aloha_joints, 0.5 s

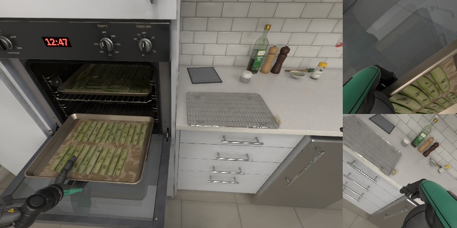R joints 64 114 -67 121 90 -45 12, 370 -463 1101, 0 0 -100, 100 0 0, 96, tips 15 -12 123, 21 104 125, 4 106 125, -13 107 122, -28 104 102. L joints 28 81 -85 108 -40 -34 -55, 409 400 852, 100 1 -1, 1 0 100, 50, tips 11 -3 124, 21 -68 125, 4 -68 126, -13 -68 122, -28 -80 110. Torso joints 362. Camera 97 5 1427, 74 5 -67, 6 -100 0
[0.497, 1.412, -1.490, 1.880, -0.696, -0.588, -0.964, 0.52, 0.011, -0.003, 0.124, 0.021, -0.068, 0.125, 0.004, -0.068, 0.126, -0.013, -0.068, 0.122, -0.028, -0.080, 0.110, 1.110, 1.992, -1.174, 2.118, 1.577, -0.787, 0.216, 1.00, 0.015, -0.012, 0.123, 0.021, 0.104, 0.125, 0.004, 0.106, 0.125, -0.013, 0.107, 0.122, -0.028, 0.104, 0.102, 0.362]

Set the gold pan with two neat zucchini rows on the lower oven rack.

[0.504, 1.504, -1.510, 2.021, -0.480, -0.566, -1.153, 0.52, 0.011, -0.003, 0.123, 0.021, -0.068, 0.126, 0.003, -0.068, 0.125, -0.013, -0.068, 0.122, -0.028, -0.081, 0.109, 1.110, 1.993, -1.175, 2.119, 1.577, -0.787, 0.216, 1.00, 0.015, -0.012, 0.123, 0.021, 0.105, 0.124, 0.004, 0.106, 0.125, -0.013, 0.107, 0.122, -0.028, 0.104, 0.102, 0.362]
